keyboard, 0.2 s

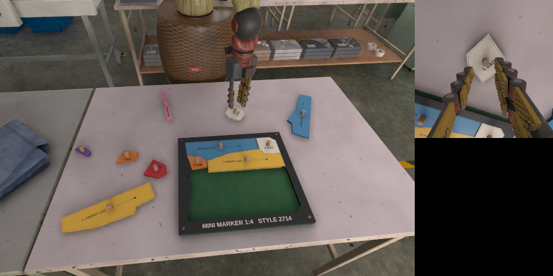R 112 530 640, 0 100 0, 87 0 49, 34. Base. Camera 1401, 1 76 65, 100 -1 0

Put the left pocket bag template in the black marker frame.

> f6 w5 q1
